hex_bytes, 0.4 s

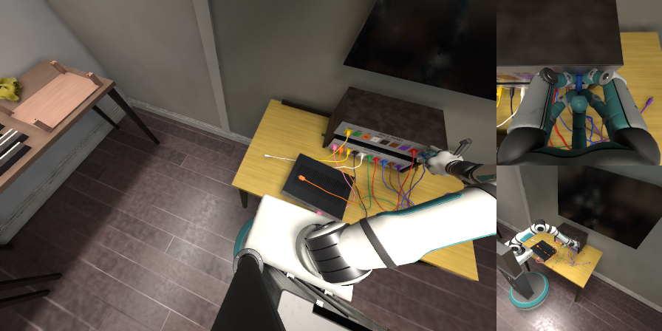R 822 677 357, 27 70 66, 33 58 -75, 21, tips 0 -22 146, 21 -7 146, 1 13 143, 12 -17 93, -14 4 144. Base. Camera 1638, 0 91 42, 100 0 0

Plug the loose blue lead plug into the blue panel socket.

7768C579C800800800E4F8008008008008008008008008008008008008008008008097FF805
